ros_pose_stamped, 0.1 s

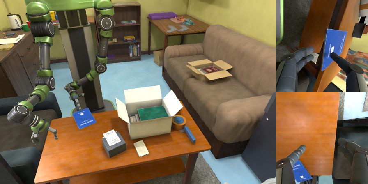R 612 -349 139, 0 0 -100, -12 -99 0, 86, tips 0 -53 146, 12 50 147, -12 50 147. L 245 -130 9, 76 12 -64, 63 10 77, 43, tips 0 31 146, 12 -29 147, -12 -29 146. Base. Camera 1460 -109 956, -75 32 -58, 40 92 -2
right_pose: {position: {x: 0.6119, y: -0.3493, z: 0.1389}, orientation: {x: 0.998, y: -0.062, z: 0.000, w: 0.001}}
right_gripper: {position: 0.0857}
right_thumb: {thumb_x: 0.0000, thumb_y: -0.0525, thumb_z: 0.1457}
right_index: {index_x: 0.0115, index_y: 0.0504, index_z: 0.1467}
right_middle: {middle_x: -0.0115, middle_y: 0.0502, middle_z: 0.1472}
left_pose: {position: {x: 0.2450, y: -0.1302, z: 0.0086}, orientation: {x: 0.590, y: 0.688, z: 0.321, w: 0.276}}
left_gripper: {position: 0.0428}
left_thumb: {thumb_x: 0.0000, thumb_y: 0.0305, thumb_z: 0.1457}
left_index: {index_x: 0.0115, index_y: -0.0293, index_z: 0.1465}
left_middle: {middle_x: -0.0115, middle_y: -0.0295, middle_z: 0.1465}
base: {forward: 0.0000, left: 0.0000, turn_left: 0.000}

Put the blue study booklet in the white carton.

right_pose: {position: {x: 0.6120, y: -0.3492, z: 0.1389}, orientation: {x: 0.998, y: -0.062, z: 0.000, w: 0.001}}
right_gripper: {position: 0.0858}
right_index: {index_x: 0.0115, index_y: 0.0507, index_z: 0.1467}
right_middle: {middle_x: -0.0115, middle_y: 0.0497, middle_z: 0.1468}
left_pose: {position: {x: 0.2739, y: -0.1257, z: 0.0087}, orientation: {x: 0.591, y: 0.686, z: 0.320, w: 0.277}}
left_gripper: {position: 0.0342}
left_thumb: {thumb_x: 0.0000, thumb_y: 0.0255, thumb_z: 0.1457}
left_index: {index_x: 0.0115, index_y: -0.0248, index_z: 0.1465}
left_middle: {middle_x: -0.0115, middle_y: -0.0250, middle_z: 0.1465}
base: {forward: -0.0001, left: 0.0001, turn_left: 0.000}
